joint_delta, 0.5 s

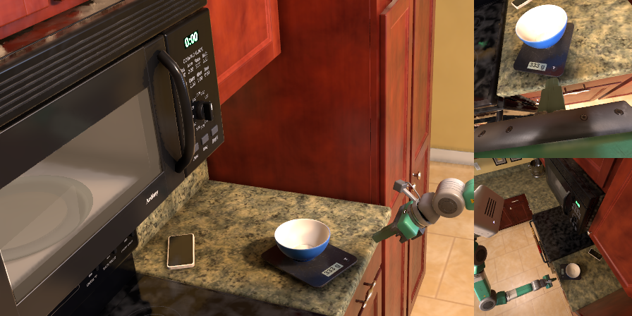R joints 116 44 -123 94 -143 21 1, 413 -232 109, 77 2 -64, 2 -100 0, 0. Torso joints 506. Camera 16 1185 1109, 43 -78 -45, -89 -44 -10

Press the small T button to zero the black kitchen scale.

R456481530459500495499501
